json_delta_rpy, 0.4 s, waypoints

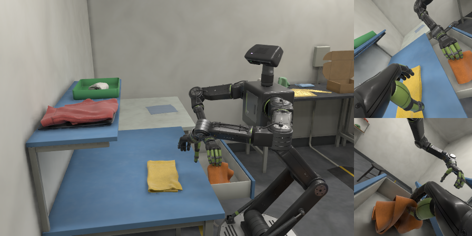R 298 76 812, 0 58 -82, 1 82 58, 9, tips 15 35 125, 21 60 126, 4 59 125, -13 53 121, -28 54 110. L 477 248 966, 5 -18 -98, -25 95 -18, 78, tips 15 0 125, 21 -93 126, 4 -93 125, -13 -94 122, -28 -95 107. Base. Camera 725 1529 1574, -13 -94 -31, -99 15 -1

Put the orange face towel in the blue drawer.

{"right": {"position": {"x": -0.9, "y": -49.3, "z": -44.9}, "rotation": {"roll": 5.1, "pitch": 0.2, "yaw": 0.1}, "grip": 0.00, "thumb": {"thumb_x": 0.2, "thumb_y": 2.9, "thumb_z": -0.2}, "index": {"index_x": 0.4, "index_y": -2.5, "index_z": -0.8}, "middle": {"middle_x": -0.8, "middle_y": -1.5, "middle_z": -0.3}, "ring": {"ring_x": 0.0, "ring_y": 0.8, "ring_z": 0.0}}, "left": {"position": {"x": 0.1, "y": 0.0, "z": -0.4}, "rotation": {"roll": 0.1, "pitch": 0.0, "yaw": 0.0}, "thumb": {"thumb_x": 0.1, "thumb_y": 0.0, "thumb_z": 0.0}, "index": {"index_x": 0.0, "index_y": 0.5, "index_z": 0.0}, "middle": {"middle_x": 0.0, "middle_y": 0.5, "middle_z": 0.0}, "ring": {"ring_x": 0.1, "ring_y": 0.4, "ring_z": 0.0}, "little": {"little_x": 0.2, "little_y": 0.5, "little_z": 0.3}}, "base": {"forward": -0.1, "left": 0.0, "turn_left": 0.0}}
